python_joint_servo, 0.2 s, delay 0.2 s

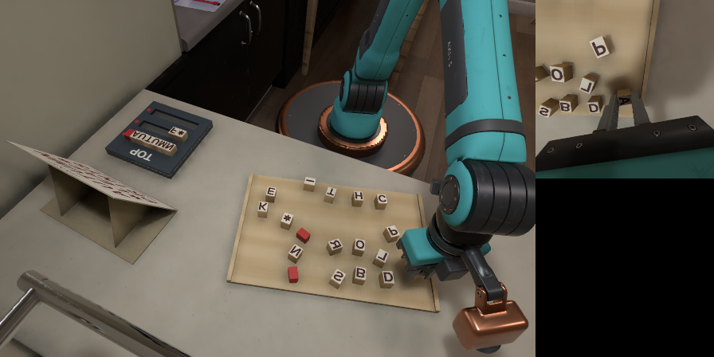R joints -3 14 98 0 68 -13, 779 37 813, 0 0 -100, -28 96 0, 22. Camera 1045 -190 1363, -61 -8 -79, -15 99 2
arm.servo_j([-0.051, 0.250, 1.706, 0.003, 1.184, -0.234])
arm.gripper.move(0.022)

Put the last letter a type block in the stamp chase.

arm.servo_j([-0.051, 0.247, 1.699, 0.003, 1.194, -0.234])
arm.gripper.move(0.000)
